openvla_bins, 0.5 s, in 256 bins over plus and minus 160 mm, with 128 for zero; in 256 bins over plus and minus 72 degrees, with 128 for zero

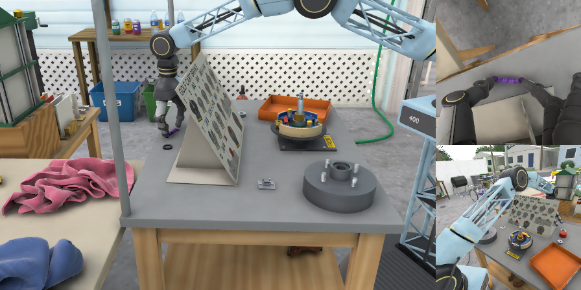R -157 -68 1331, 1 90 44, 46 -40 79, 56, tips 0 -41 176, 30 125 157, 0 38 178, -30 125 157. Base. Camera 555, -1 -90 -44

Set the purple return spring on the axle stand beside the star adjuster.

128 131 130 128 128 128 81 128 133 128 128 128 128 128 124 128 128 128 128 128 128 128
